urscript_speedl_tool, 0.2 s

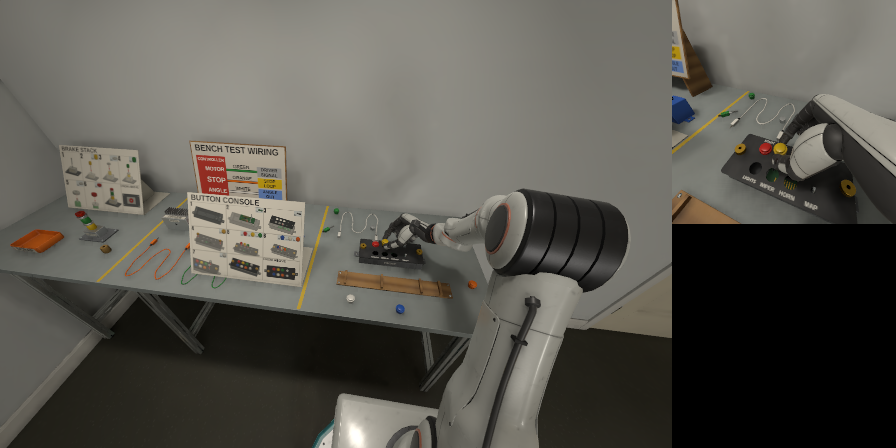R 198 650 642, -56 82 10, 8 -6 99, 9, tips 22 46 176, 22 90 177, 9 64 89, -14 61 80, -31 60 72. Base. Head 8 41. Camera 1578, 0 66 75, 100 0 0

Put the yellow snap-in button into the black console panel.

speedl(in_tool([-0.017, -0.005, 0.025, 0.00, 0.00, 0.00]), a=5)
rq_move(255)
set_thumb([0.000, 0.000, 0.000])
set_index([0.000, 0.000, 0.000])
set_middle([0.000, 0.000, 0.000])
set_ring([0.000, 0.000, 0.000])
set_little([0.000, 0.000, 0.000])
set_base([0.000, 0.000, 0.00])
set_head([0.00, 0.00])
